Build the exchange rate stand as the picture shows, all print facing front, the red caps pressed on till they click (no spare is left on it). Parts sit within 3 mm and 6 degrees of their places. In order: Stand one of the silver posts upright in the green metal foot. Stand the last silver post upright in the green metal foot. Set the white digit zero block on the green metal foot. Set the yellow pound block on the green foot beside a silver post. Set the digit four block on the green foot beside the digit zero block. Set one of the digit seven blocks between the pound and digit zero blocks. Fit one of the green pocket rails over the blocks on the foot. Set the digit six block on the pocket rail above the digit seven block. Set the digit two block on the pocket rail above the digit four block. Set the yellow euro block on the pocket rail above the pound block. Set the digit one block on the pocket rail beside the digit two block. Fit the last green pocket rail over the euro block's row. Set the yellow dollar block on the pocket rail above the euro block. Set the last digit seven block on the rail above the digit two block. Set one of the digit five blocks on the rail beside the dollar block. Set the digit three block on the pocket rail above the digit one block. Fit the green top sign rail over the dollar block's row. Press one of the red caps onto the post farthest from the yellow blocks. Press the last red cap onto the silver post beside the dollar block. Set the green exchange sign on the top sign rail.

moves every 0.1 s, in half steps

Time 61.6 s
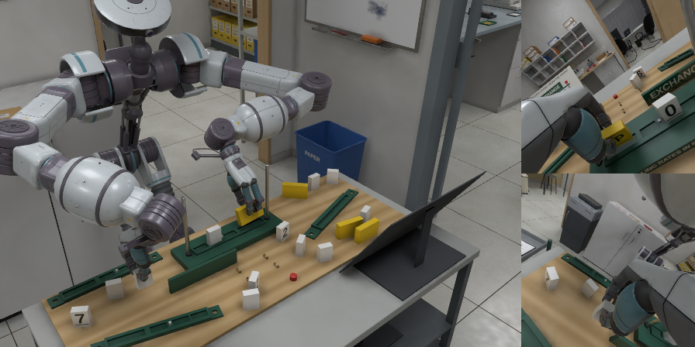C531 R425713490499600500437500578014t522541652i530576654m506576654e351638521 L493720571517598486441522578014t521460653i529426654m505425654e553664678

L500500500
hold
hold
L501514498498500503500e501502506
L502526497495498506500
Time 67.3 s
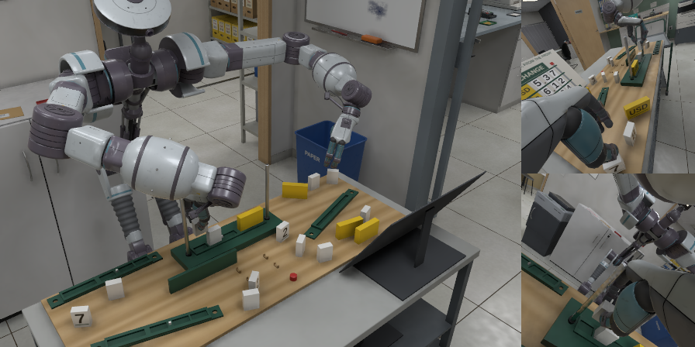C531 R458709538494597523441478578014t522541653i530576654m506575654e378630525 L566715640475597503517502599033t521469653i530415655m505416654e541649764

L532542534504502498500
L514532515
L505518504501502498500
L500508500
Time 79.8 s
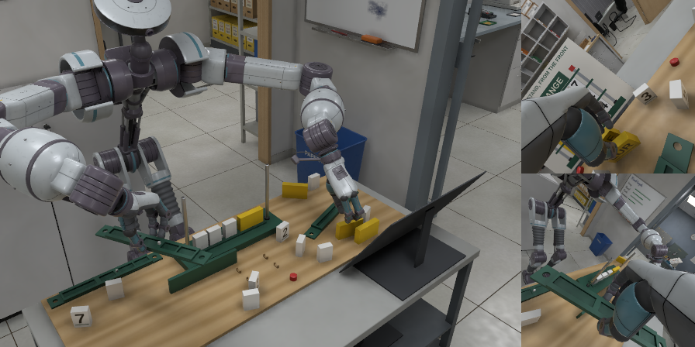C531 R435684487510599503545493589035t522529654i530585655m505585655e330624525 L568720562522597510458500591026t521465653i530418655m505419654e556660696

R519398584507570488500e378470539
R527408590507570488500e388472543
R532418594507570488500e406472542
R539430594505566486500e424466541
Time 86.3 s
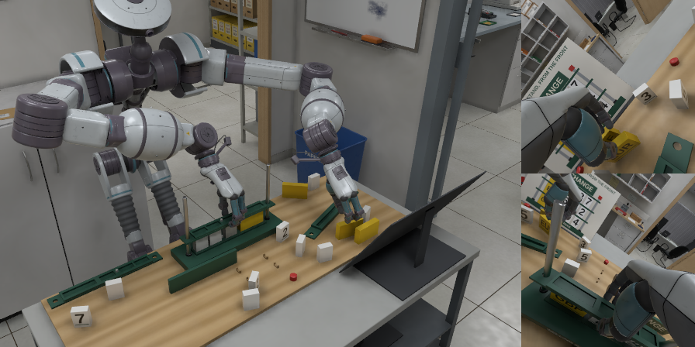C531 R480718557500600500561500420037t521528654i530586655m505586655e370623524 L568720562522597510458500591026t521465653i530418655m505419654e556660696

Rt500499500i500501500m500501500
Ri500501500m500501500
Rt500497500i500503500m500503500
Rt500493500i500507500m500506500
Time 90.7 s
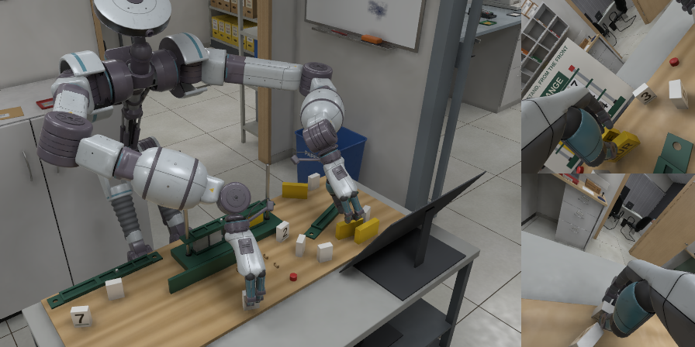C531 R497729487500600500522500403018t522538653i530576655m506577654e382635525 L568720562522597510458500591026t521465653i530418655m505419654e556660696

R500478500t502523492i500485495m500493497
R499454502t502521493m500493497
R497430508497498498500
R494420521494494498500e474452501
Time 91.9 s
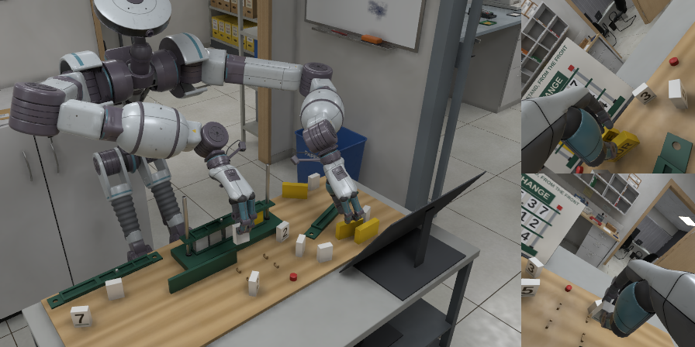C531 R490702528505598481551481416014t522541652i530575654m506576654e369615526 L568720562522597510458500591026t521465653i530418655m505419654e556660696

R463480617495488504500e510474510
R463484610495490504500e513474510
R466488602498492503500e517476510
R469492594498492503500e526482512
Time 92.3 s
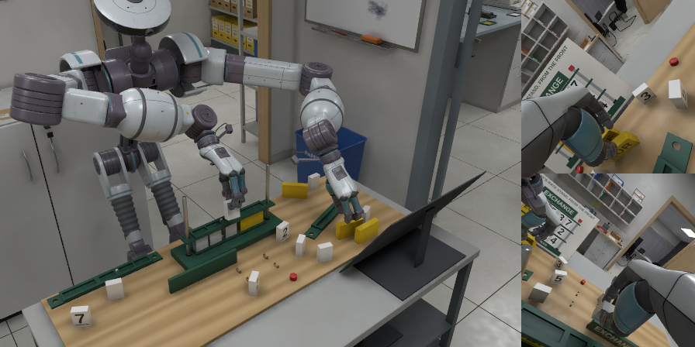C531 R482698551506597477557478421014t522541652i530575654m506576654e371610528 L568720562522597510458500591026t521465653i530418655m505419654e556660696

R479510564e525496506
R489528532
R496532509500500503500
R499516502
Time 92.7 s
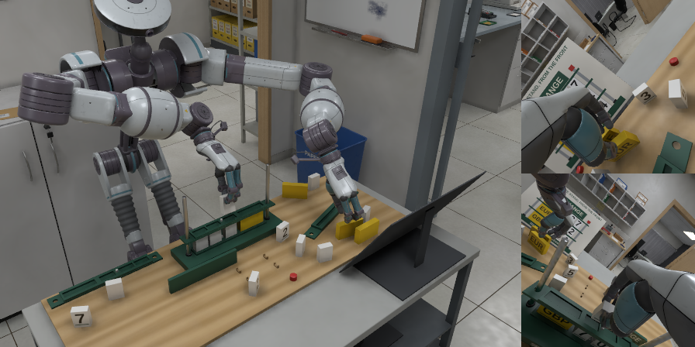C531 R479701559506597476559478422014t522541652i530575654m506576654e375611528 L568720562522597510458500591026t521465653i530418655m505419654e556660696

R500506500
R500502500502500501500
hold
hold
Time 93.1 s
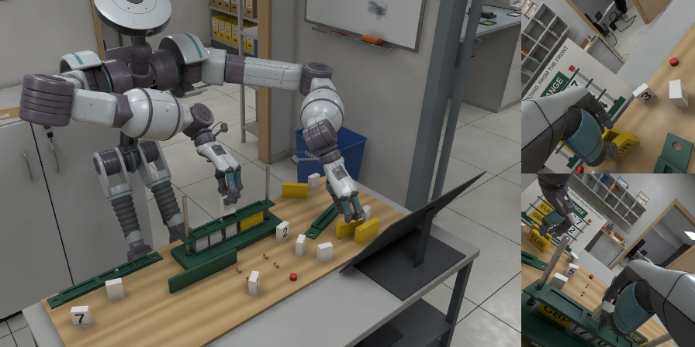C531 R479702559505597477559478422014t522541652i530575654m506576654e375611528 L568720562522597510458500591026t521465653i530418655m505419654e556660696

hold
R502516504497502498500
R504528505495502496500
R504528505497502498500
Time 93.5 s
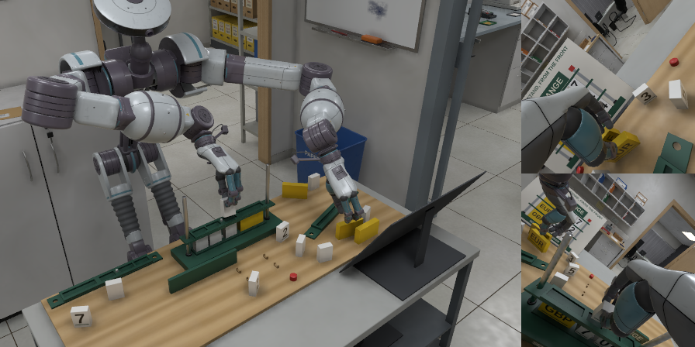C531 R480705560506597475558476422014t522541652i530575654m506576654e378613528 L568720562522597510458500591026t521465653i530418655m505419654e556660696

R503516502
R498508503e506498502
R494502505
R498498503505500504500
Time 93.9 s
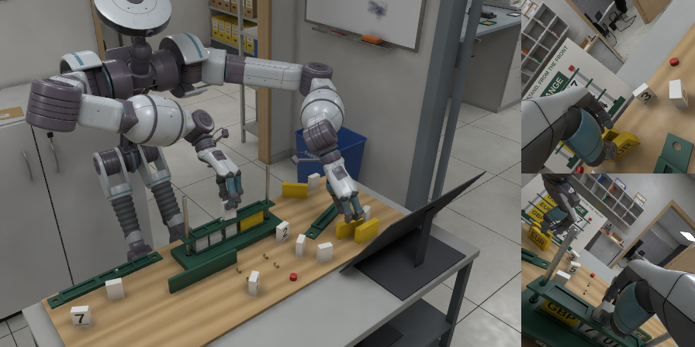C531 R480707560506597475558476422014t522541652i530575654m506576654e379614528 L568720562522597510458500591026t521465653i530418655m505419654e556660696

R504500495513500510500
R511502488519500514500
R514500485522500517500
R513500490519500514500e494492501
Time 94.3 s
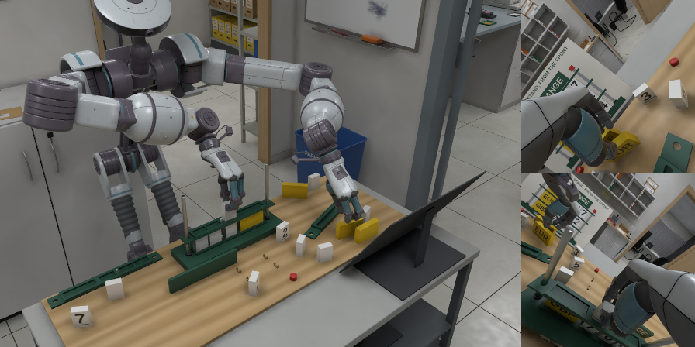C531 R481708559498599486559490420014t522541652i530575654m506576654e377614528 L568720562522597510458500591026t521465653i530418655m505419654e556660696

R512498494514500508500
R505500496511500498500
R495502494510500490500
R488504489508500489500
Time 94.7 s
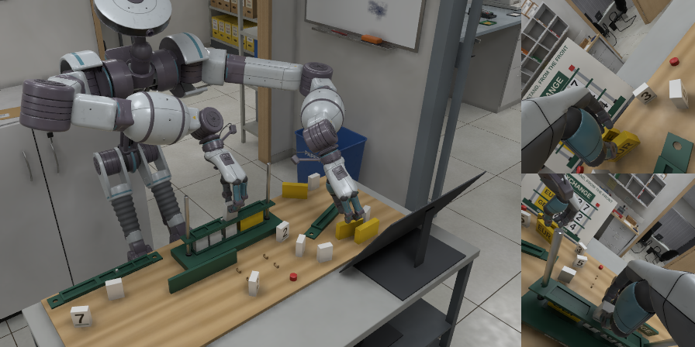C531 R482708559497600495559498419014t522541652i530575654m506576654e374615527 L568720562522597510458500591026t521465653i530418655m505419654e556660696

R488504489506500489500
R495504494505500494500
R498504499
hold
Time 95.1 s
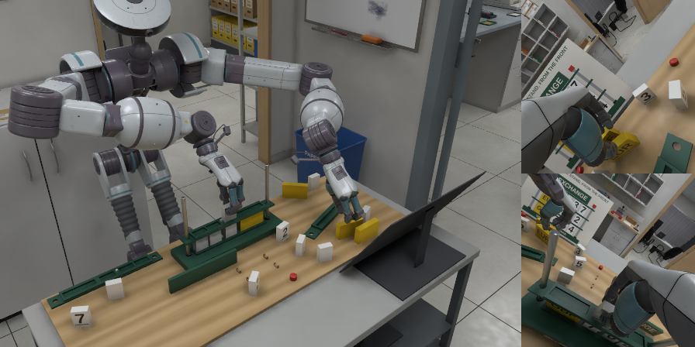C531 R480708557502600498559497419014t522541652i530575654m506576654e369617525 L568720562522597510458500591026t521465653i530418655m505419654e556660696

hold
hold
hold
hold
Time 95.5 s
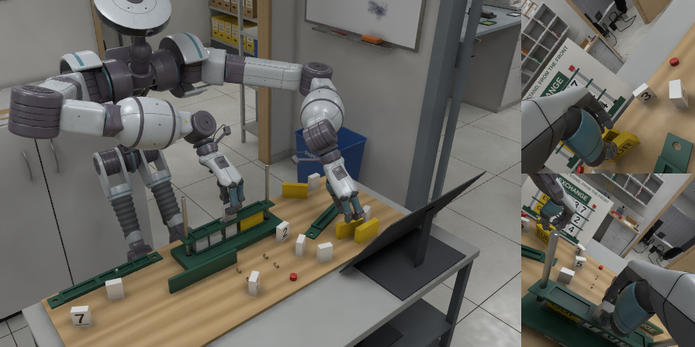C531 R480708557502600498559497419014t522541652i530575654m506576654e368617525 L568720562522597510458500591026t521465653i530418655m505419654e556660696

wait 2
Rt501510498i499493498m500496499
R500500500t501500500i500499500m500499500
Rt500499500i500501500m500501500
R500500500
Rt500500499i500501500m500502500
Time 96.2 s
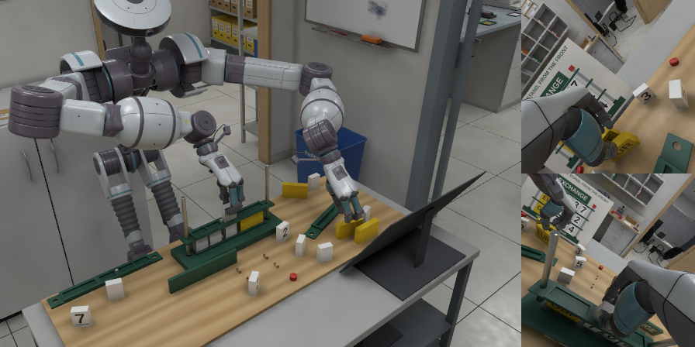C531 R480708557501600498559497419018t522538653i530577655m505578654e368617525 L568720562522597510458500591026t521465653i530418655m505419654e556660696

R500496500i500501500
R500478500t500495500i500505500m500505500
R504458495500498500500t500497501m500502500e488470506
R518448466506488499500t500495501i500506500m500504500
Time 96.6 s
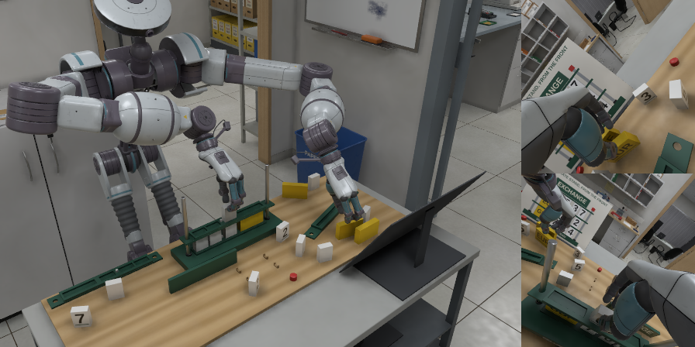C531 R481703556502600498560497420026t521535653i530581655m505581654e367615526 L568720562522597510458500591026t521465653i530418655m505419654e556660696

R532456434510478500500m500503500
R537486400514464501500t500497500m500503500e447520491
R536518382512454501500i500501500e454532488
R531544376507450500500e465546486
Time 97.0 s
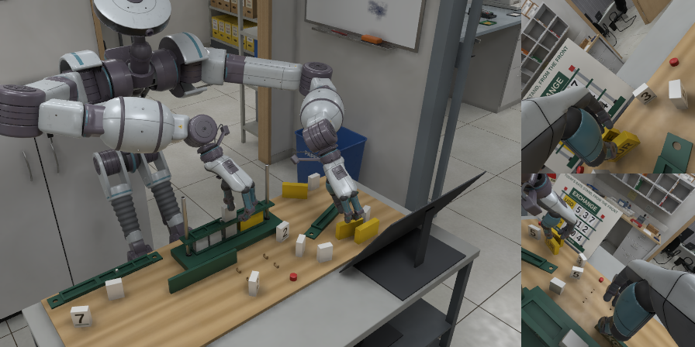C531 R488701537499600506579505438032t521532653i530584655m505584654e359616525 L568720562522597510458500591026t521465653i530418655m505419654e556660696

R529554382503450500500e482552487
R528560386498454496500e498554489
R532554387495458494500
R535548394492466494500
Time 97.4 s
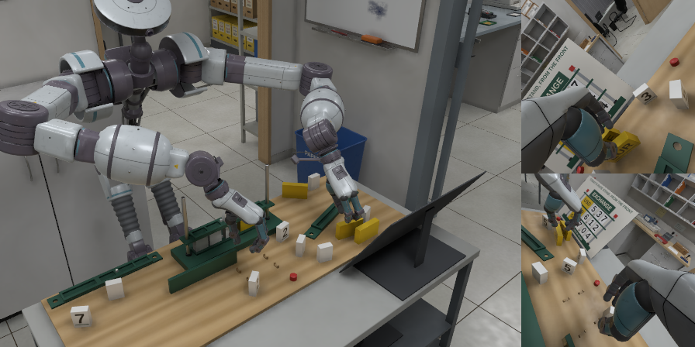C531 R494712514498600504594503466032t521532653i530584655m505584654e359626522 L568720562522597510458500591026t521465653i530418655m505419654e556660696

R535544406490474493500
R528540436492484494500e525542496
R516538465495490496500e518526499
R507526488
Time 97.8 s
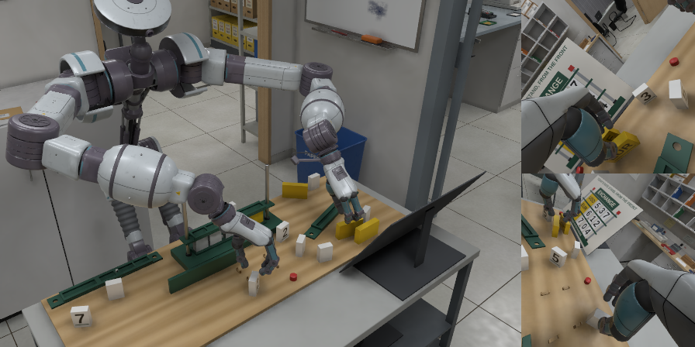C531 R499719503500600501597500476032t521532653i530584655m505584654e364635522 L568720562522597510458500591026t521465653i530418655m505419654e556660696

R501514496
hold
hold
hold
hold
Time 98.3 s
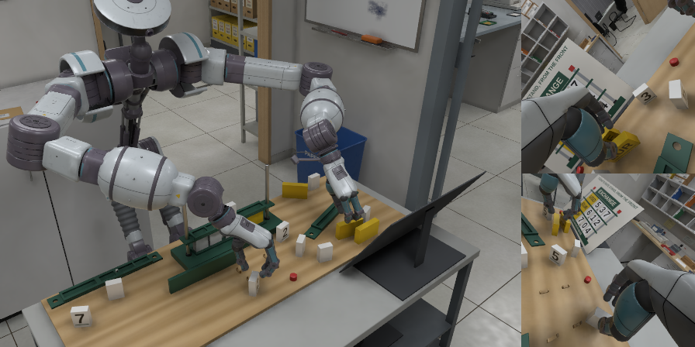C531 R499721502501600500597500476032t521532653i530584655m505584654e364636522 L568720562522597510458500591026t521465653i530418655m505419654e556660696

R500520500 L500522503502498501500
R498542499500502500500 L502544504502496501500
R498554499 L502556501502496501500
R501544498t500501500i500498500m500499500 L501544498t500499500i500501500m500501500
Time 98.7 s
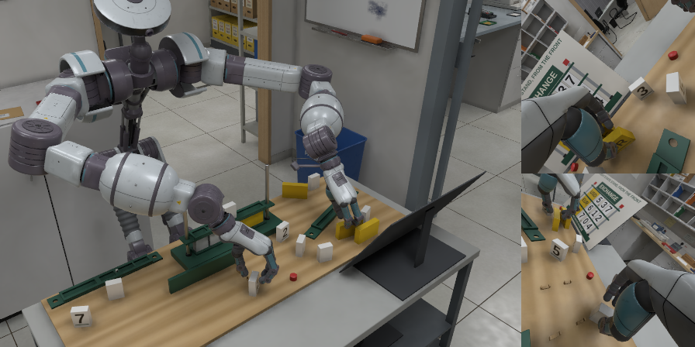C531 R498728502500600500597500476032t521532653i530584655m505584654e365640521 L568727563521597511456499590026t521465653i530418655m505419654e556663695

R500528500t500505500i500495500m500496500 L498528499t500496500i500505500m500504500
R499516502 L499518502
Rt500504500i500495500m500496500 L500516503i500505500m500501502
Rt500503500i500495500m500496500 Lt500502501i500505500m500496502
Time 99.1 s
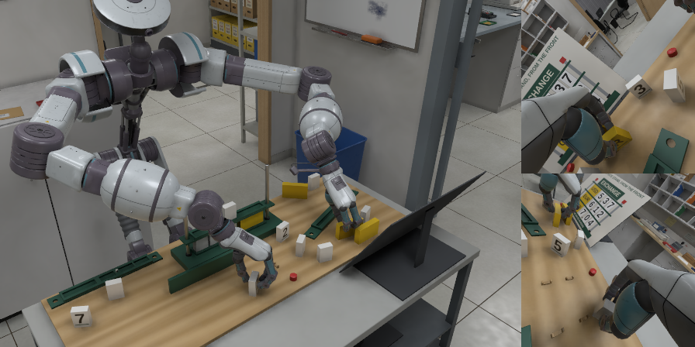C531 R498731503501600500597499476023t522536653i530579655m505580654e365642521 L568729563522597510456501590019t521463653i530423655m505424653e555665695

Rt500503500i500495500m500496500 Li500505500
Rt500503500i500495500m500496500 Lt500499500i500501500m500499501
Rt500499500i500499500m500496500 L502514501t501489497i500504498m501501500
Rm500495500 L502512501t502480494i499508496m501504499
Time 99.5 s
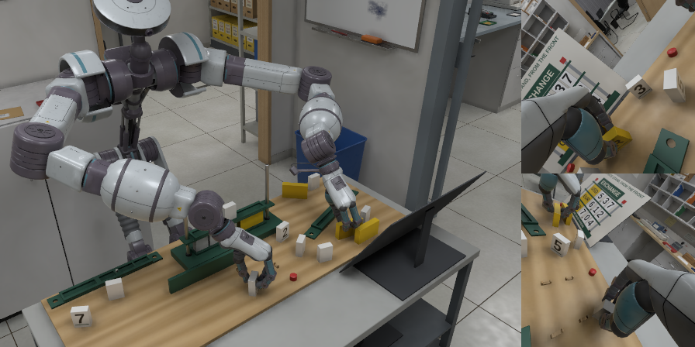C531 R498731503501600500597499476018t522537653i530575655m505576654e365642521 L568729562522597510456501590017t521463653i530426655m505424653e556665695

Rt500505499i500496499m501500500 L502498501t503476492i499514495m501506498
R501498498t501515496i500490497m501498499 L502478501t503479493
R501478498t502523493i499485495m501496497e499482502 L500450500e504474498
R499454502500498500500t502524493i499484495m500493497e494472501 L498428499i500515495m500507498e504464501
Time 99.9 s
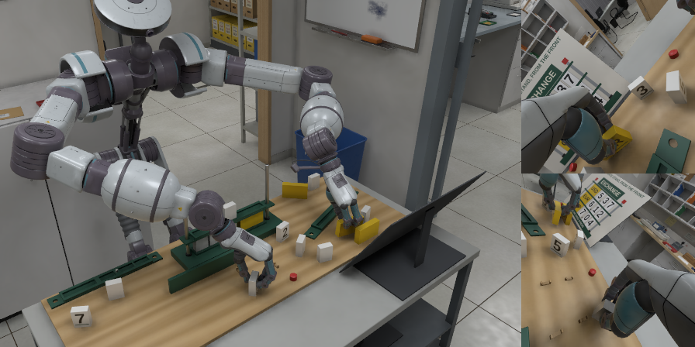C531 R499730502500600500597500476015t521539653i530574655m506575654e365641521 L569725563521597511456499590015t521460652i530426654m506424654e556663695

R490432507501486498500i499484494e480474500 L497432500
R481430516501470498500t503522493e464496498 L500450503
R473444522501452496500e452544494 L500472500
R466466529504438495500
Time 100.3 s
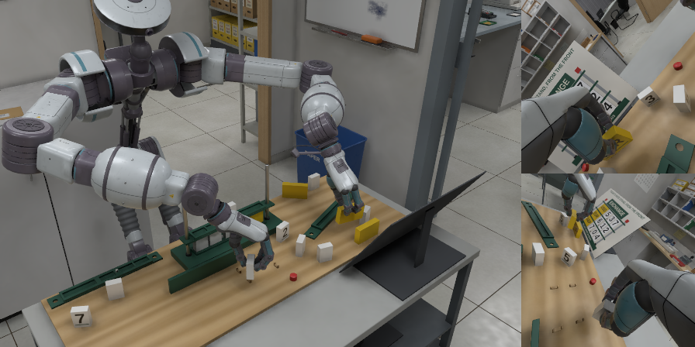C531 R496718504502600500599498489014t521540653i530574655m506575654e359640521 L568715563521597511456500590015t521460652i530426654m506425654e556658695

R459480532506430495500
R460472533506428495500
R460476537506426495500e502540501
R461476536508426496500e516528502
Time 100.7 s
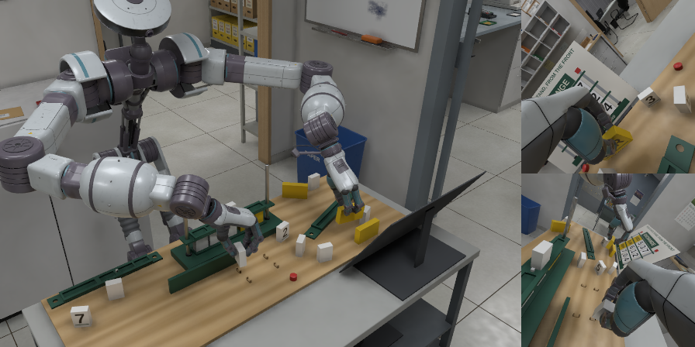C531 R487712512505600504591494542014t521540653i530574655m506575654e354651521 L568714562521597511456499590015t521460652i530426654m506425654e556658695

R461478536508426499500e528520503
R462480534508426499500e540516503
R464482535509426502500e546512505
R462482534509426502500e555502503
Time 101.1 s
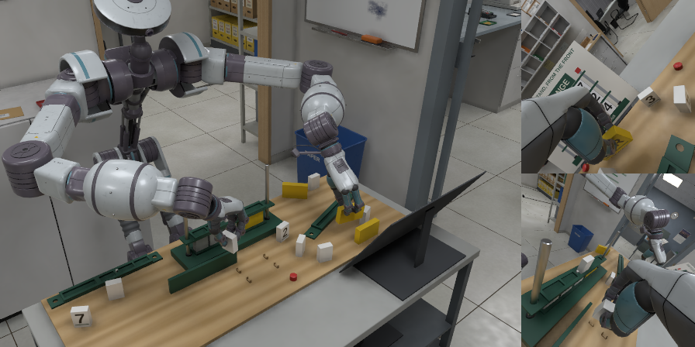C531 R479707519504599511559489580014t521540653i530574655m506575654e360654521 L568714563521597511456499590015t521460652i530426654m506425654e556658695

R462482537508426503500
R462480537508426503500
R464482538508426506500e558482509
R464482535507426508500e561476508
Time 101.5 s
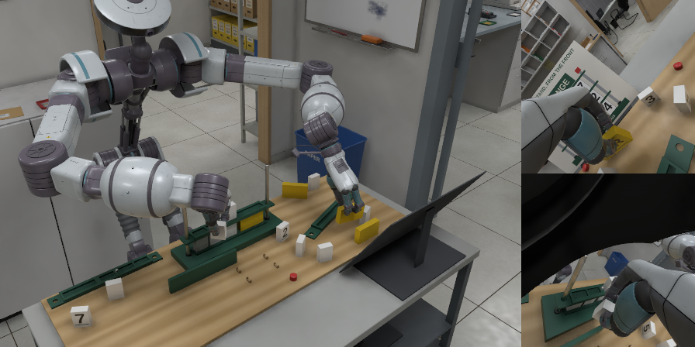C531 R471704527496599516512485598014t521540653i530574655m506575654e370654522 L568714563521597511456499590015t521460652i530426654m506425654e556658695

R465482536505426506500e556478509
R463486540505426506500e551488508
R464484538504428508500e546462509
R466488539503430510500e544420511
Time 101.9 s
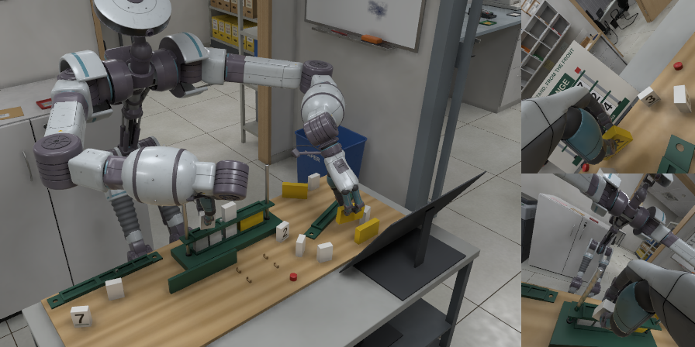C531 R464700534486598515463481591014t521540653i530574655m506575654e378649523 L568715563521597511456499590015t521460652i530426654m506425654e556658695

R474504531503446510500e540416513
R483526520502466507500e528458509
R492530507502484504500e518486506
R496520499e508492503
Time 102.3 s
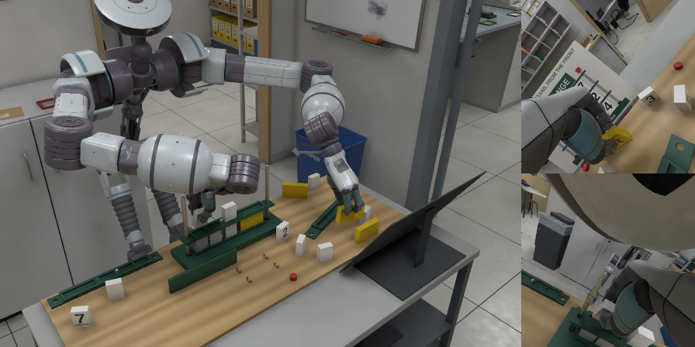C531 R460703539479597511441478578014t521540653i530574655m506575654e384638525 L568715563521597511456499590015t521460652i530426654m506425654e556658695

R500504497e503488502
hold
hold
hold
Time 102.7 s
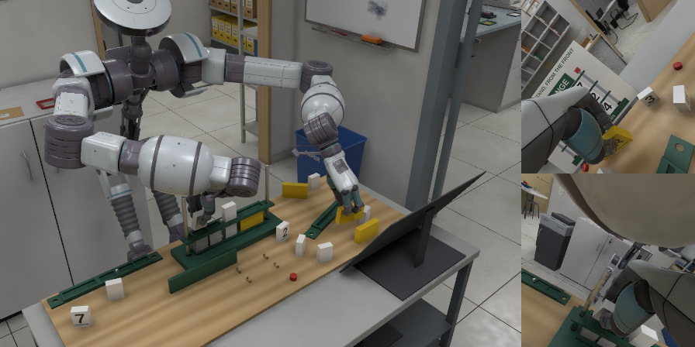C531 R459704539478597512441478577014t521540653i530574655m506575654e385637525 L568715563521597511456499590015t521460652i530426654m506425654e556658695

hold
hold
R497514500499502502500t504522493
R496526502499502504500
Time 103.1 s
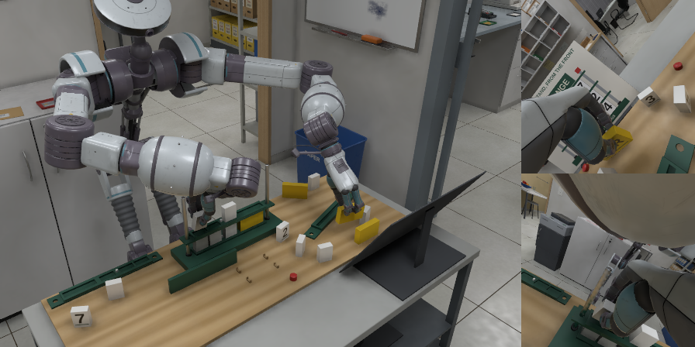C531 R459706539478597511442478578014t521540653i530574655m506575654e385637525 L568714563521597511456499590015t521460652i530426654m506425654e556658695

R498528503499502504500
R502518501
R502508497
R504502495 Li499514495m500507497
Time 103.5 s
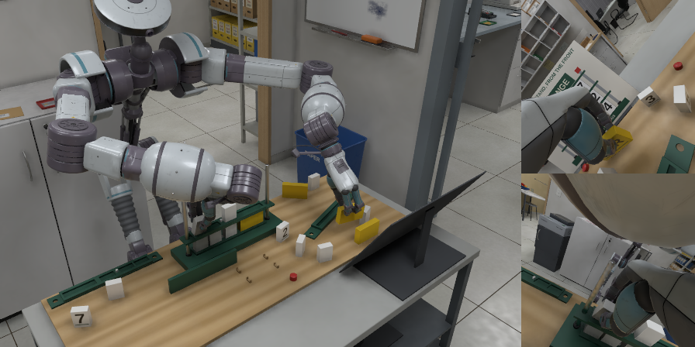C531 R459709538476597511442477578014t521540653i530574655m506575654e386640525 L568714563521597511456499590015t521460652i530426654m506425654e556658695

R501500498494500495500
R496500505488500489500e484480495
R492500511482500484500
R491500516480500483500
